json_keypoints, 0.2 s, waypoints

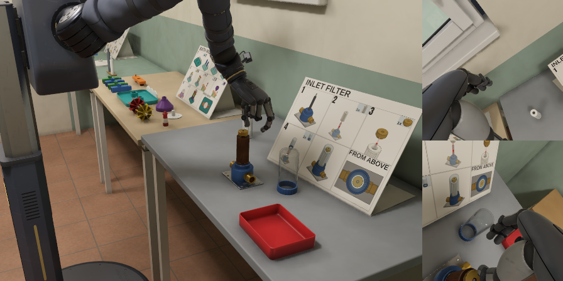R 486 -376 185, 1 0 -100, 40 -91 1, 42, tips 15 18 124, 23 75 125, 6 75 125, -10 40 66, -21 39 60. L 554 -94 595, 0 0 -100, -100 0 0, 96, tips 15 12 123, 21 -106 124, 4 -106 125, -13 -107 122, -28 -104 102. Camera -172 -1296 595, 45 81 -38, 87 -49 -1
{"right": {"points": [485.2, -375.9, 305.3, 473.5, -348.0, 185.1, 498.5, -404.5, 185.5], "thumb": [14.9, 18.1, 124.3], "index": [23.4, 74.7, 125.3], "middle": [5.8, 75.1, 125.3], "ring": [-9.8, 40.2, 65.8], "little": [-21.0, 39.0, 59.6]}, "left": {"points": [553.7, -94.5, 715.3, 495.7, -94.4, 595.3, 611.7, -94.4, 595.4], "thumb": [15.0, 12.0, 123.1], "index": [21.1, -105.7, 124.2], "middle": [4.0, -106.2, 125.3], "ring": [-12.6, -106.9, 121.5], "little": [-28.2, -104.4, 102.2]}}

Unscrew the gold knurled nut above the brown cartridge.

{"right": {"points": [469.2, -345.0, 302.1, 465.3, -314.8, 181.9, 474.4, -376.3, 182.3], "thumb": [14.7, 17.6, 124.5], "index": [23.4, 75.7, 125.3], "middle": [5.8, 74.9, 125.7], "ring": [-9.8, 40.2, 66.8], "little": [-21.0, 39.0, 58.9]}, "left": {"points": [554.0, -93.4, 715.3, 496.0, -93.5, 595.3, 612.0, -93.5, 595.3]}}
